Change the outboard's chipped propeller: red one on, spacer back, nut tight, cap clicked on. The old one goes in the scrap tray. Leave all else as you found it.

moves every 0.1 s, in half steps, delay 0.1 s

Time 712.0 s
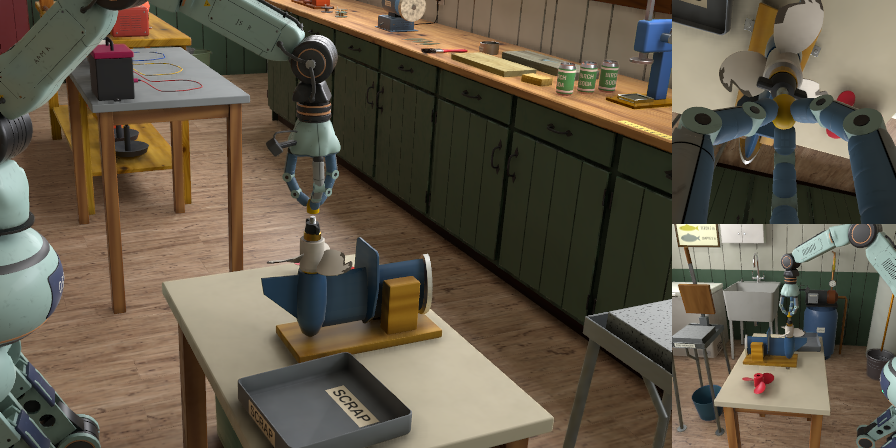C521 R492623601500600500478500597012t500486645i512507645m488508645e411532609

R463480568500530500500t500515492i483488488m517488488
R454500588500540500500t500515493i485489490m515489490
R450518593501548502500t500514493i486490491m514490491
R452538589501550502500t500513493i487490491
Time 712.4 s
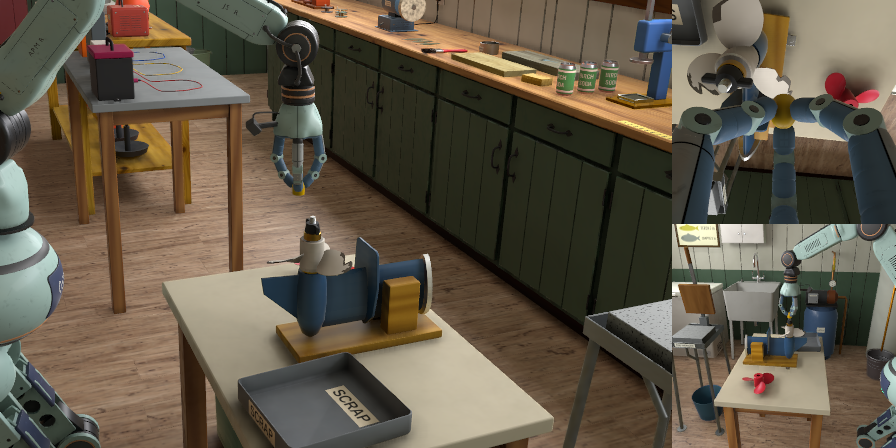C521 R482622618501600500507500600013t500485646i512507645m488507645e402525617

R455554585503550501500t500513493i487491492m513490492
R458570576503550501500i488491492m512491492
R463580568501552502500t500513494i488491493
R467586564501552502500
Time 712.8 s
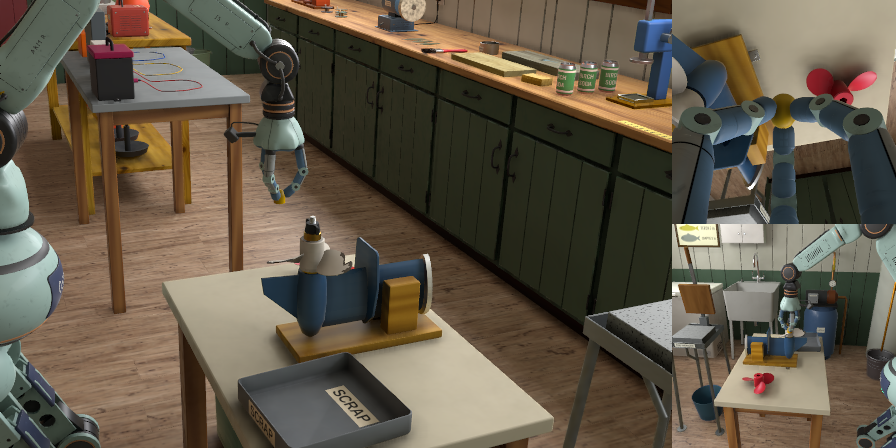C521 R474636635500600500544500590013t500485646i512507645m488507645e402525623

R467588561503552501500m512491493
R466588562502552499500m511491493
R465584565502552499500i489491493
R463582568503552501500
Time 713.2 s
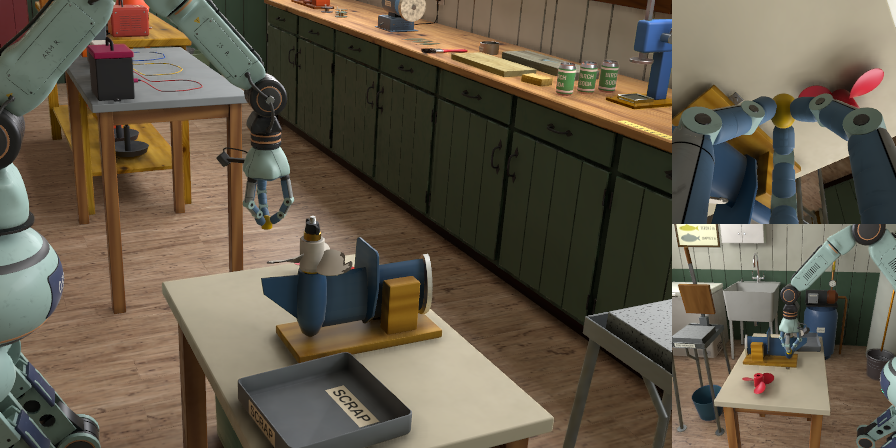C521 R466655649501600500575500567013t500485646i512507645m488507645e407531631

R463578568503550501500
R465582565501550502500
R472584553500548500500
R483590532502540499500
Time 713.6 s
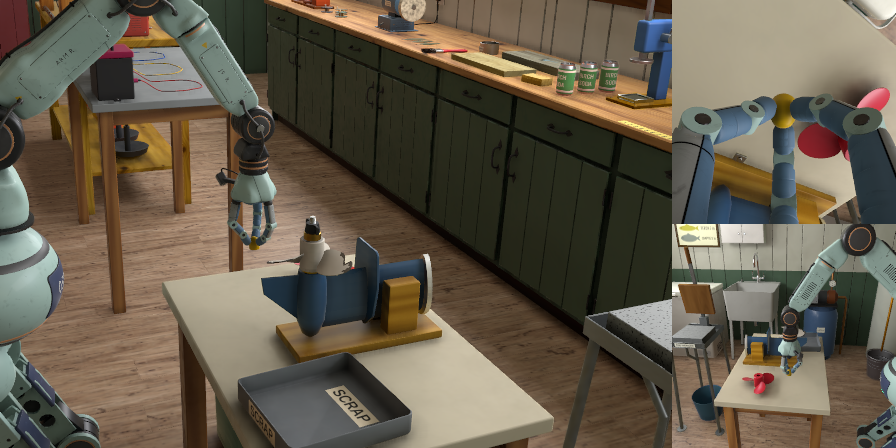C521 R460671661500600500592500539013t500485646i513507645m488507645e411537638

R493588511502530499500
R498572501503520501500
R500550500502510499500
R502534499
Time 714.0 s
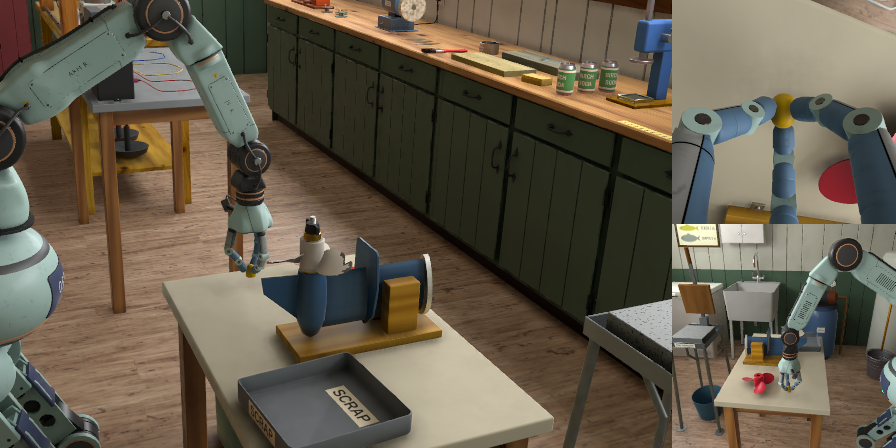C521 R458688664500600500598500520013t500485646i513507645m488507645e418549644

R500526500500500500500
R500514500
hold
Rm510490493
